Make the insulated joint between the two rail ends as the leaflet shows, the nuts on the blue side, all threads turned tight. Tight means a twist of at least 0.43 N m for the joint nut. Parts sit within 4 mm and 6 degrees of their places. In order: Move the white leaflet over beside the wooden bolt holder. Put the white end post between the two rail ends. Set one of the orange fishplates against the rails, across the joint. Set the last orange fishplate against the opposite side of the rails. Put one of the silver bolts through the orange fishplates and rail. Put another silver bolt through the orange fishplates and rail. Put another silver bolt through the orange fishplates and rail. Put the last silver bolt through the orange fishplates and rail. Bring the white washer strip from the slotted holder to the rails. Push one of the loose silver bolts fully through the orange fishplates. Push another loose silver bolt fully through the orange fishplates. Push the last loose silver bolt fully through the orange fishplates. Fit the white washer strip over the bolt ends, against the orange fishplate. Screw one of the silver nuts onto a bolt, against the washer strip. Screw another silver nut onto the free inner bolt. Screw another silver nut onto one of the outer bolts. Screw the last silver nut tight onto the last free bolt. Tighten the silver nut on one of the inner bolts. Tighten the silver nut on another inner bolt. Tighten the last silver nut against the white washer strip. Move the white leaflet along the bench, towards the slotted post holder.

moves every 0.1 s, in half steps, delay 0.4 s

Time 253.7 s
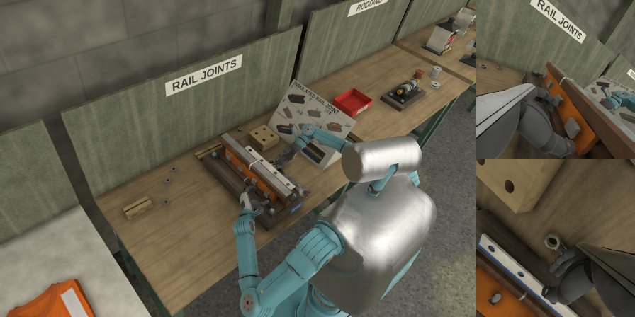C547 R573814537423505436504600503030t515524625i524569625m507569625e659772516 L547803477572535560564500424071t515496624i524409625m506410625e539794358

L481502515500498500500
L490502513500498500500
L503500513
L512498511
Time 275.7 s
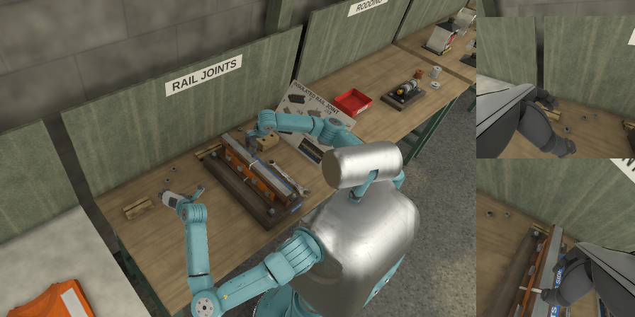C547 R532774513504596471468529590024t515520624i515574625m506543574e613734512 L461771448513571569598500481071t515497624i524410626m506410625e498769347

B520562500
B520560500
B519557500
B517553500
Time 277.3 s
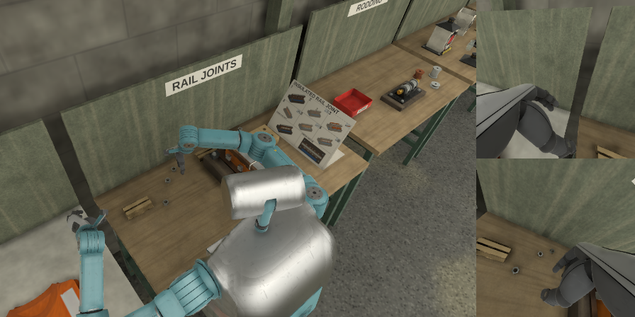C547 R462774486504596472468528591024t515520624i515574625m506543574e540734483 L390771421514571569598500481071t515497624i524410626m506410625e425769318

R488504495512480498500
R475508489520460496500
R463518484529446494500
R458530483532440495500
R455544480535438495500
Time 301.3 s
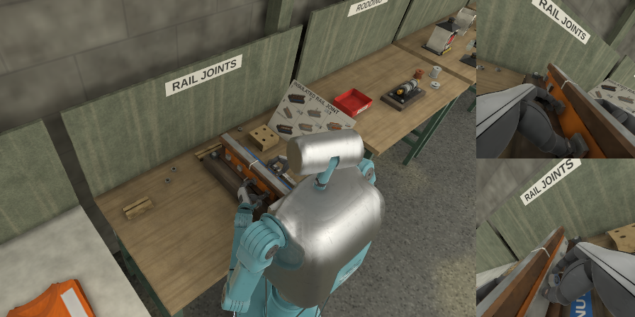C547 R561801508424534445441497581018t515525624i515572626m506544574e658799461 L545804485569534563567500426071t514496625i524410625m506410625e521803366

R518454480
R532484463t506506499
R526530468
R508554491t501501500 Lt502500499
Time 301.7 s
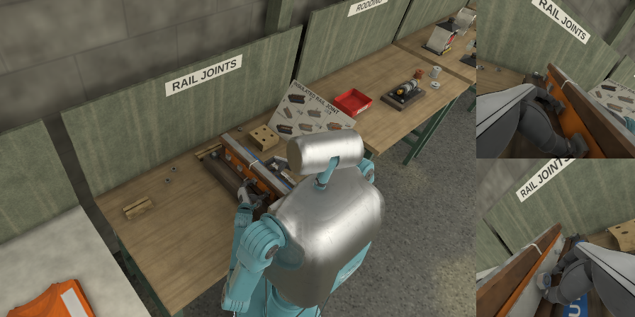C547 R556805513424534444440498580019t513522625i515569625m506544574e653801466 L545804485570534563567500426072t515497625i524410625m506410625e521803366

R484550518
R466516538t499499500
R474472532e474506537
R495446509 Lt501499501
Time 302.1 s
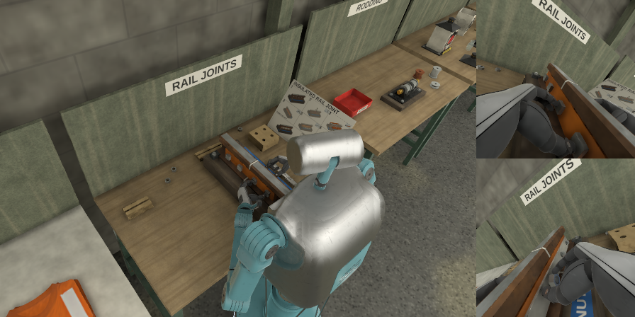C547 R560801508424534445441497580018t516525624i516571626m506544574e658799461 L545804485569534563567500426071t515496624i524410625m506410625e521803366

R518454480
R532484463t506506500 Li500499500
R526530468t502503500
R508554491 Lt501500500
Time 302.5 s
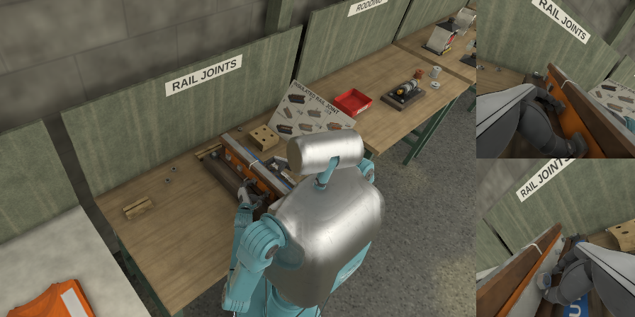C547 R556805513424534444440498580019t513522624i515570625m506544574e653800466 L545804485569534563567500426071t515497623i524410625m506410625e521803366

R484550518
R468522537 Lt501501500
R474504532
R490500513
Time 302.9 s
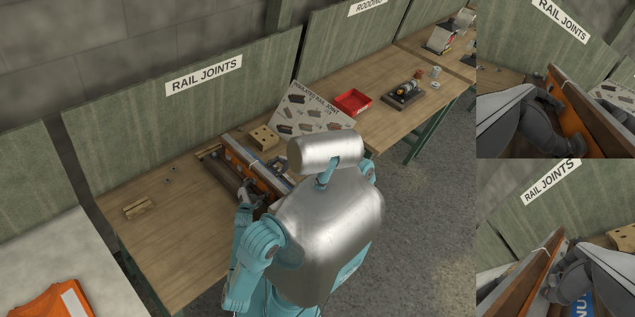C547 R560801508424534445441497580018t516524624i516571626m506544574e658799461 L545804485569534563567500426071t515496624i524410625m506410625e521803366

hold
Rt500501500 Li500501500
hold
R500494500
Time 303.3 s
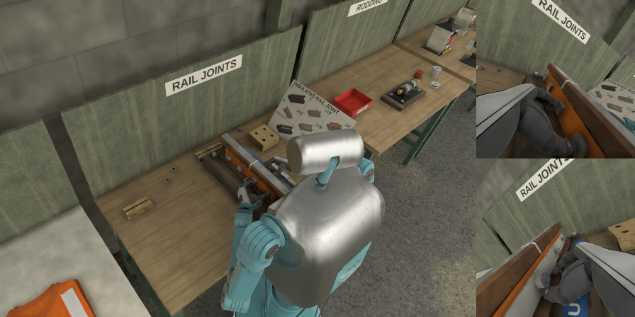C547 R556808513424534444440498580018t515524624i515570625m506544574e653801466 L545804485570534563567500426072t515496624i524410625m506410625e521803366

R500470500
R503446497
R519454479t504503500
R532484463t507506499
R526530468t503503499e516498456
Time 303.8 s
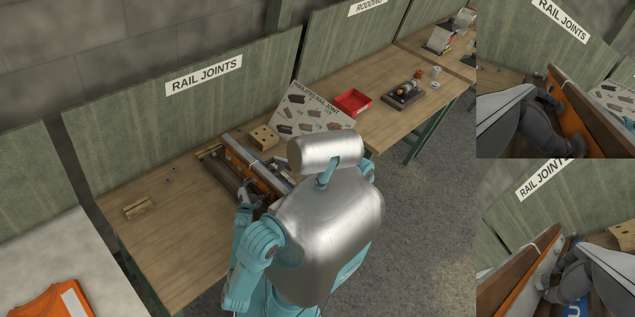C547 R556807513424534444440498580018t514523625i515569625m506544574e653801466 L545804485570534563567500426071t515497624i524410625m506410625e521803366

R508554491t500501500
R484550518t499499500 Lt501500501
R466516538
R474474532
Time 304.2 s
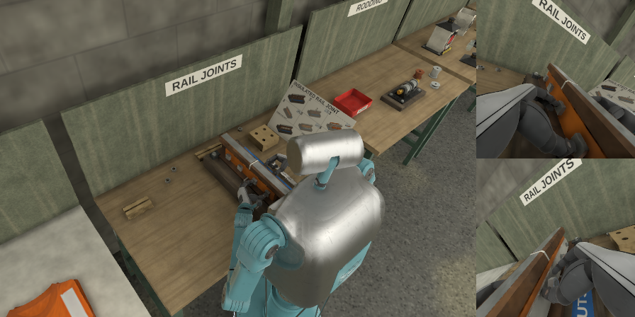C547 R559800509424534445440498580017t515524625i515569625m506544574e658799464 L545804485569534563567500426071t515497624i524410625m506410625e521803366

R493448511
R518454480
R532482463t506506500
R526528468t503504500 Lt501500499
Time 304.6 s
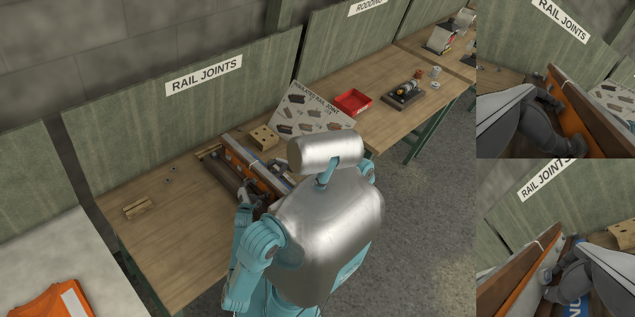C547 R557807511424534444440498580018t515524624i515570625m506544574e654800464 L545804485570534563567500426071t515497625i524410625m506410625e521803366

R508556491t501501500
R484550518
R468516537i500494499
R473472530t499500500i500498500
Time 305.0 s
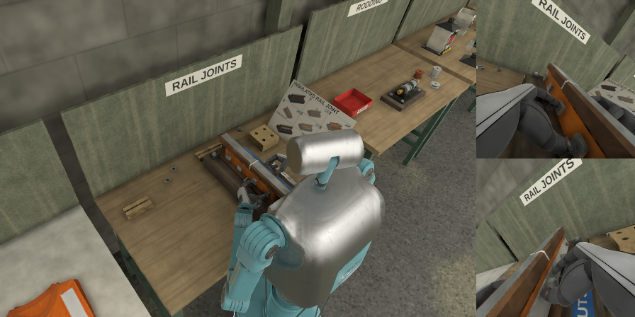C547 R559800509424534445440498580018t515523624i515569625m506544574e658799464 L545804485570534563567500426071t515496625i524410625m506410625e521803366

R492448509e495500519
R518454480 Lt500499500
R532482463t507507500
R527528470
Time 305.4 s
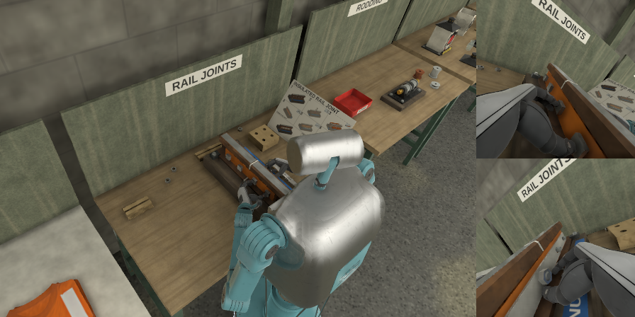C547 R557807511424534444440498580018t515524624i515570625m506544574e655800465 L545804485570534563567500426071t515497624i524410625m506410625e521803366

R508554491t502501500
R484550518
R467520535t499499500i499493499
R473474530i500498500 Lt501500501
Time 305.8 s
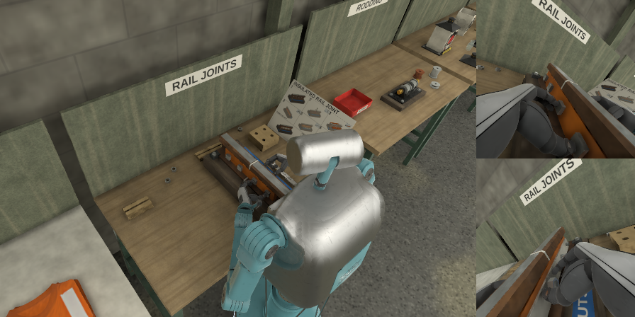C547 R559800509424534445440498580018t514524624i515569625m506544574e658799463 L545804485570534563567500426071t515496624i524410625m506410625e521803366

R492446509
R518454480
R532480463t509508500
R527528470e517496458
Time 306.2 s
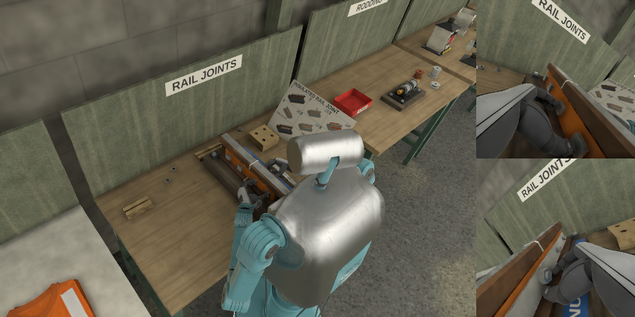C547 R557807511424534444440498580017t515524624i515570626m506544574e655800464 L545804485570534563567500426071t515496624i524410625m506410625e521803366

R508554491
R483550517
R468518534i499492499
R472472528i500498499
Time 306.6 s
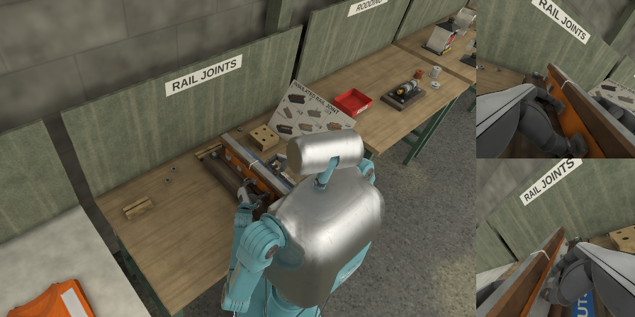C547 R559800509424534445440498580018t514524625i515569626m506544574e658799464 L545804485570534563567500426071t515496625i524410625m506410625e521803366

R488448510t500500499 Lt502500499
R505468493
R514506483t506508498
R511518485t505508499
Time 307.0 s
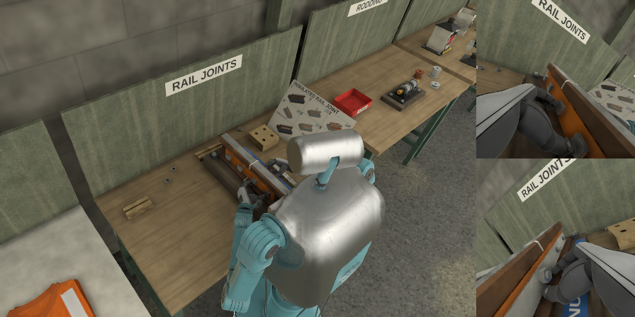C547 R557807511424534444440498580017t516525625i515570626m506544574e655800464 L545804485570534563567500426071t515496625i524410625m506410625e521803366

hold
hold
L501500502
Rt500500501 Lt502500501
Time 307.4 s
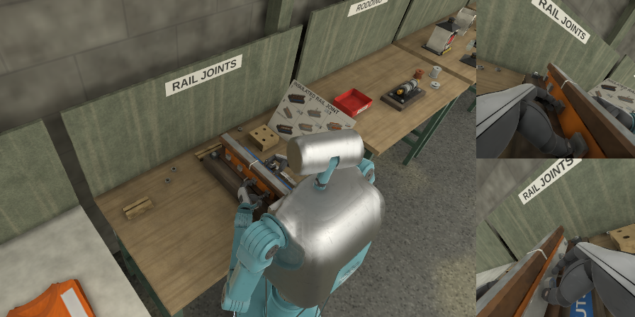C547 R557802511424534444440498580018t515523624i516569625m506544574e656800465 L545804485570534563567500426071t515496624i524410625m506410625e521803366

R500500500501500502500t500496501i500504500
R499502498510500510500t499494501
R499502498520500518500t499493501
R499502496522500518500t499494500
R499502496518500516500t499494500
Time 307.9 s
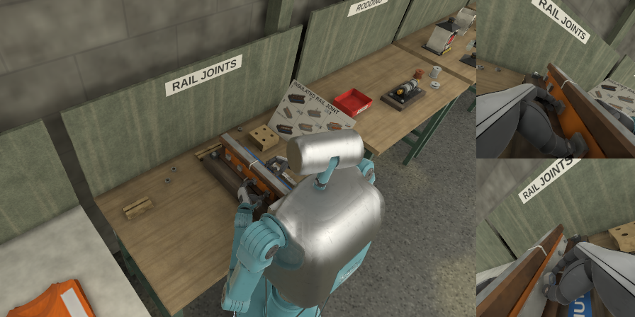C547 R558803510424534444440498580014t517527624i516569625m506544574e656800464 L545804485569534563567500426071t515496624i524410625m506410625e521803366

R497502497510500510500
hold
hold
hold
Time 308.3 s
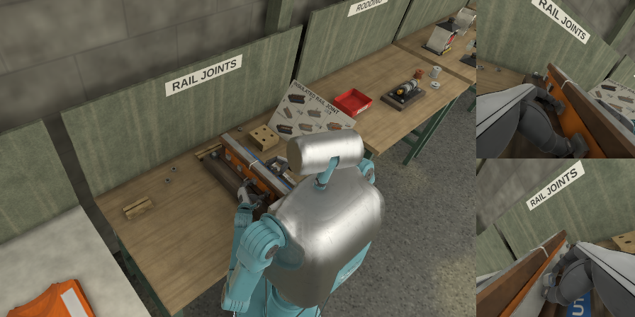C547 R558803510421533448441483579020t516523624i516573625m506544574e655800461 L545804485570534563567500426071t515496625i524410625m506410625e521803366

Rt500503500i500496500
R497500497t500504500
R497500497499502498500
Rt500504500i499496500 Lt502500500
R497500500499500498500
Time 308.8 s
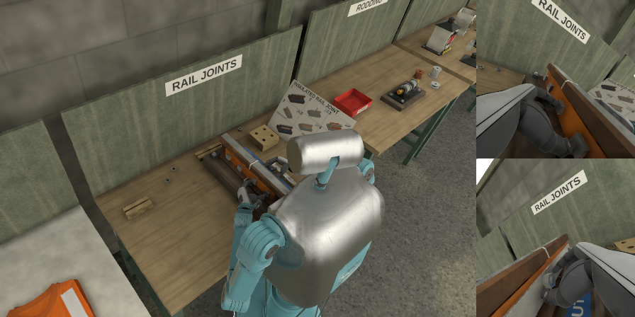C547 R558804510420532449442477578023t515520624i516573625m506544574e654801459 L545804485570534563567500426071t515497625i524410625m506410625e521803366

Rt501503500i500496500
R497500500499500498500t501503500i500496500
R497500500495500497500t501504500i500496500
R497498500485500489500i500496500
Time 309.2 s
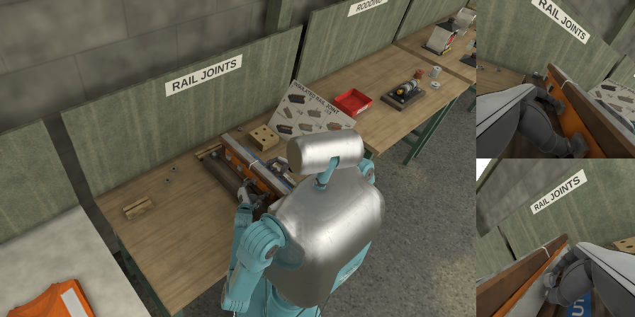C547 R558804510420532450442478578017t514524624i515568625m506544574e654801459 L545804485570534563567500426071t515496625i524410625m506410625e521803366

R497498500476500481500t501504500i500501500
R497500500471502474500t501504501e508492529
R497500500470502473500t502499501i500499500
R496500501468500474500t504509498i502486497m500500499
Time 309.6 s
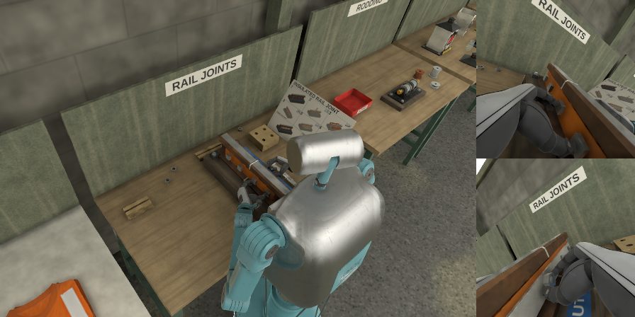C547 R558804510421533448441482579013t514526624i515565625m506544574e655801460 L545804485570534563567500426071t515497624i524410625m506410625e521803366

R496500501470500476500t505520493i504475491m500500497
R497500500476500481500t506529488i505469486
R499498498484500487500t506529488i505471487m500500497 Lt502499500
R498498501490500490500t506530488i504471487m500500497
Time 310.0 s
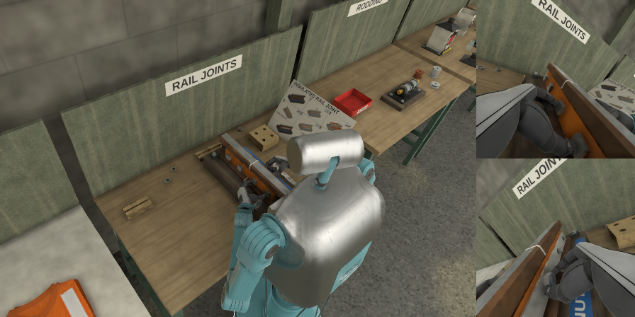C547 R558804510427535442441509580012t512528625i515565626m506544574e657799466 L545804485570534563567500426071t515497624i524410625m506410625e521803366

R498500501491500492500t506523492i503476491m500500497
R500500500490500490500t505516496i502484495m500500497
R500500500490500490500t505515496m500500497
R499500498491500492500t504514496i501485495m500500497
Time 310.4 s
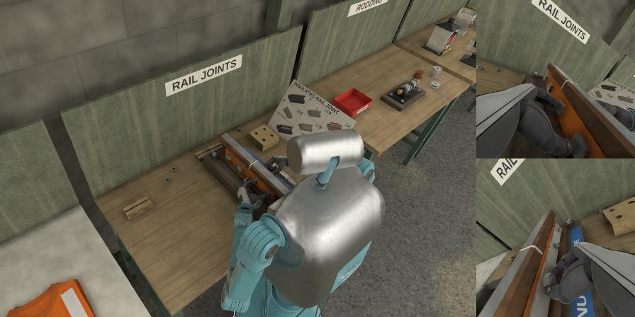C547 R558803510431534436443529577009t512530624i516562625m506544571e657798473 L545804485570534563567500426072t515497624i524410625m506410625e521803366

R497500500489500493500t504516496i502484495m500500497
R498500501488500492500t505519494i503481493m500500497
R500500500490500490500t506522493i504478492m500500497
R499500498490500490500t506525491i505476490m500501498
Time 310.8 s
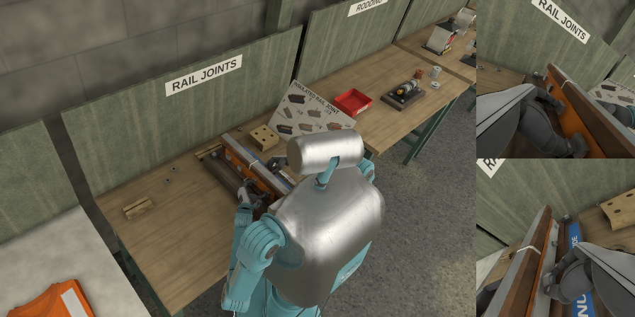C547 R558804510433534434445538575009t513529624i515562626m506544567e656797476 L545804485570534563567500426071t515497624i524410625m506410625e521803366

R497500500490500490500t506528490i505473488
R497498500483500486500t505530488i502470486
R493494498474500480500t505531487 Lt503499500
R497500500470500476500t508528489i501475489
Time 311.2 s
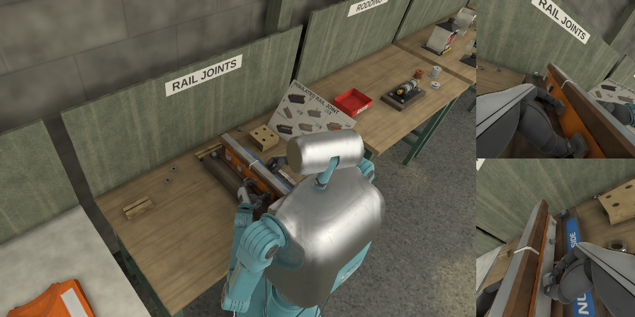C547 R558804510435533431448547571009t513529624i516562626m506544564e656797479 L545804485570534563567500426071t515497624i524410625m506410625e521803366

R498502501470498476500t508523492i502478491
R498502501476498481500t508526491i504475490
R500502500486500486500t508529489i506472488 Lt502499500
R500500500490500490500t507530488i505471487
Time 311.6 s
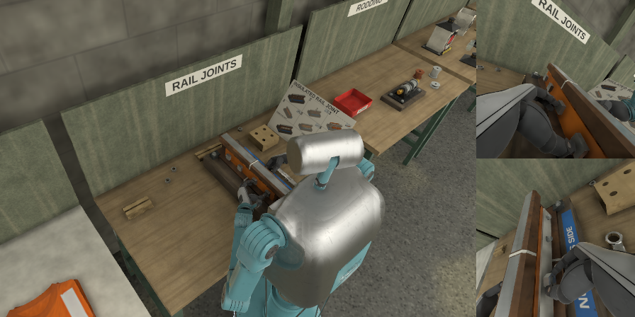C547 R557804510439529427455563563009t512529624i516562625m506545563e654795485 L545804485570534563567500426071t515497624i524410625m506410625e521803366

R496498501491500492500i502471486 Lt502499501
R497500500491500492500t507530488
R500500500491500492500
hold
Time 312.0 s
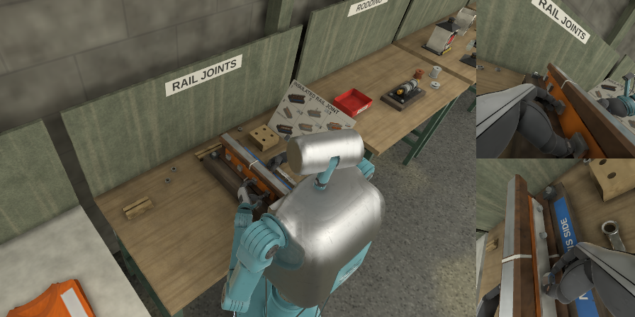C547 R558804510443526422463577552009t514529624i517562626m506545563e651794491 L545804485570534563567500426071t515496624i524410625m506410625e521803366

hold
Rt506523492i504477491
Rt502508498i501492498
Rt500499500i499500500
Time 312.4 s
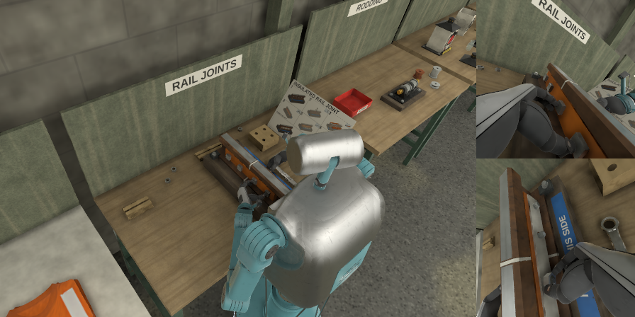C547 R557804510444523420468582547009t513530624i516562625m506545563e649793493 L545804485570534563567500426071t515496625i524410625m506410625e521803366

Rt499499500i498501500
Rt500498500i499501500 Lt502500500
Rt500498500i499502500
Rt501494500i500506499m500500502 Lt502500499
Rt502491500i500509499m500501504
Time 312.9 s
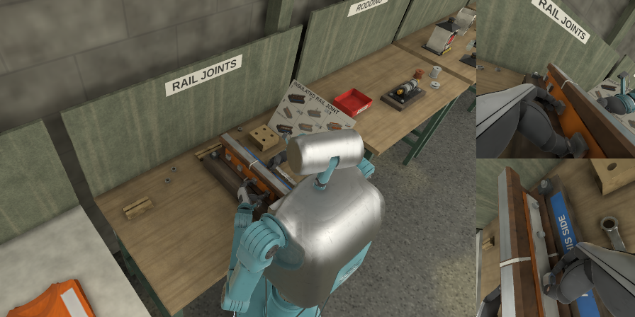C547 R558804510444523420468582547011t513528624i516564626m506545563e649793494 L545804485570534563567500426071t515496625i524410625m506410625e521803366

Rt503491500i500507499m500499505
Rt501496500i499503500m500500506
Rt500501500m500499505
Rm500499505
Rm500499504 Lt502500501
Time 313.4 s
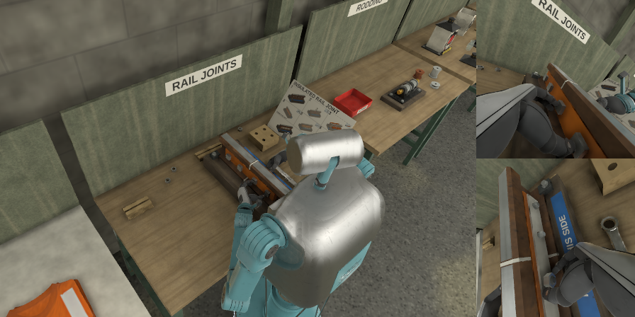C547 R557804510444523420468582547022t514521624i516571625m506546565e649793494 L545804485570534563567500426071t515496624i524410625m506410625e521803366

hold
hold
R500500500517500514500m500500501
R502498499537500532500e525518451
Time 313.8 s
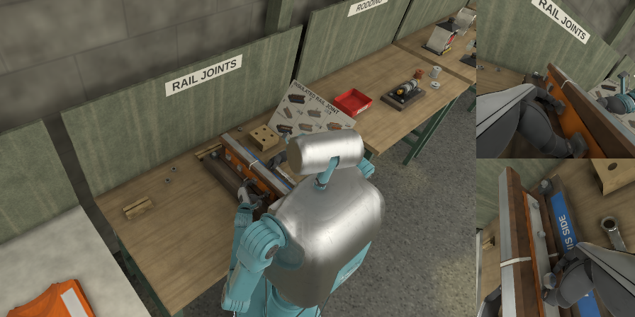C547 R557804510444523420468582547023t515520624i515573625m506544572e649793494 L545804485570534563567500426071t515496624i524410625m506410625e521803366

R503498495548500543500
R503498495555500548500
R502500493559500550500
R502502490560500551500t498501501
R502500490560500551500
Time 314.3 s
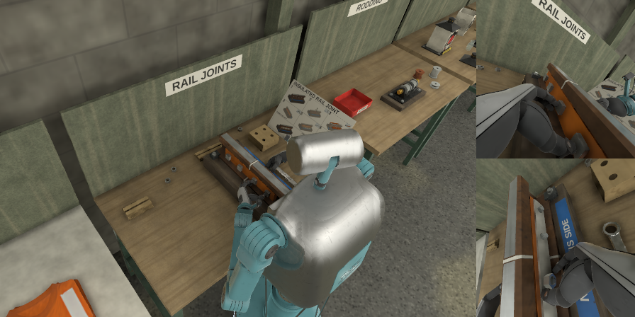C547 R557804510442527424459572556022t515521624i515573625m506543574e651794489 L545804485570534563567500426071t515497624i524410625m506410625e521803366

R502502493558502548500
R501504494547502542500
R499504496537502532500
R497502497521502519500t500499500
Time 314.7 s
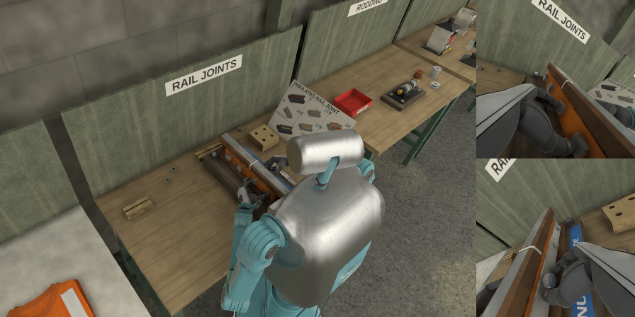C547 R558803510431534436441525577022t515521624i515573625m506543574e657798473 L545804485570534563567500426071t515496625i524410625m506410625e521803366

hold
Rt500499500
hold
Rt500503500i500497500
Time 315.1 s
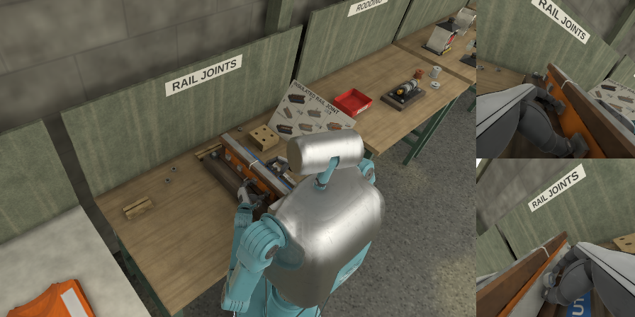C547 R558803510420533449441479578021t515522625i515573625m506543574e656800460 L545804485570534563567500426071t515496625i524410625m506410625e521803366

R495500497499500498500t500506500i500495500
R493500498496498498500t501506500i500495500
Rt501506500i500495500
R496500498497500500500t502506500i500495500
Rt502506500i500495500
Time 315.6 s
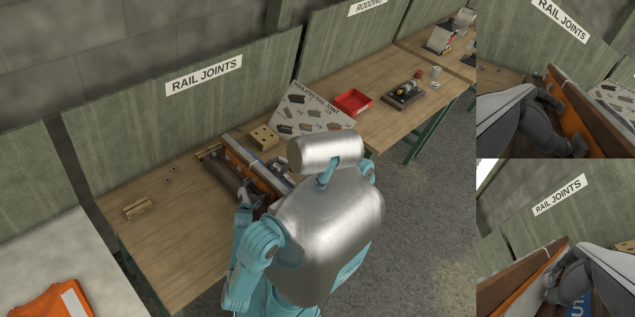C547 R558803510419532451443475578020t514522625i515571625m506543574e655801459 L545804485570534563567500426071t515496625i524410625m506410625e521803366

R496500498499500498500t502506500i500495500
R496500498496500498500t502507500i500499500
R496500498495500497500t502508498i501493498
R496498498485500489500t503520493i503482493m500500497 Lt503500500
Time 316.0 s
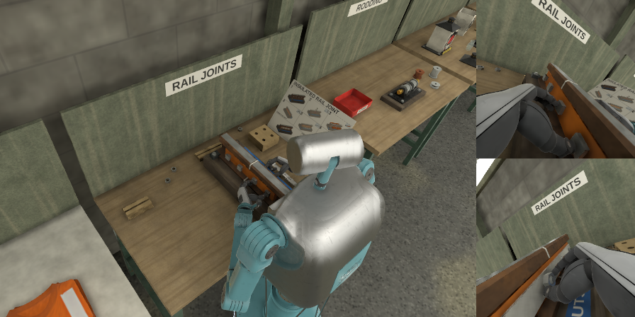C547 R558804510420532450442477578012t513527625i515566626m506543574e655800460 L545804485570534563567500426071t515496625i524410625m506410625e521803366

R494498499476500481500t505530488i505471488e509494526
R494498499470500476500t506531487i506470487m500500497
R497500500468500474500t507532487i505471487m500500497
R497500500468500474500m500500497
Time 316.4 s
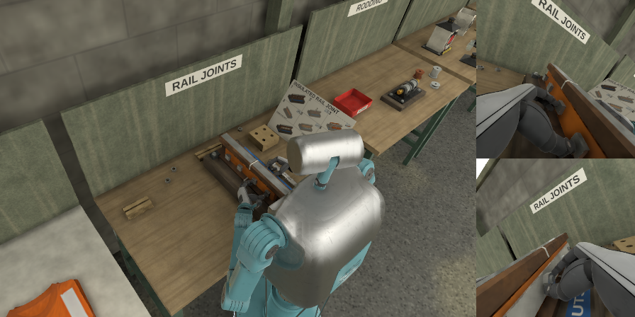C547 R558804510421533449441481579009t513530625i515564626m506544574e655800460 L545804485570534563567500426071t515496625i524410625m506410625e521803366

R497500500468500474500t509532487m500500497
R497500500476500481500m500500497
R497500500484500487500
R499500498490498490500t510532487i504472488m500500497
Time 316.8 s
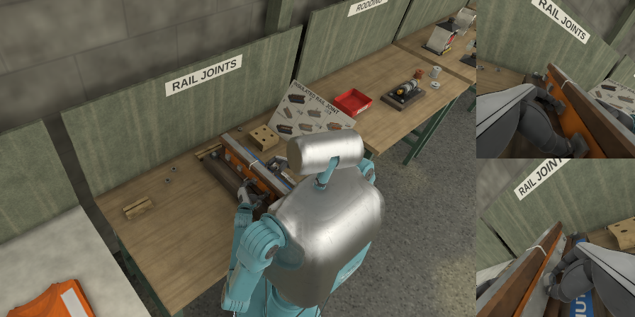C547 R558803510426534442440508580008t510530624i516562625m507544570e658799467 L545804485570534563567500426071t515497624i524410625m506410625e521803366

R499500498490498490500 Lt502500500
R499500498490498490500t511532487m500500497
R499500498488498492500
R499500498488500492500t512532486m500501498 Lt502499500
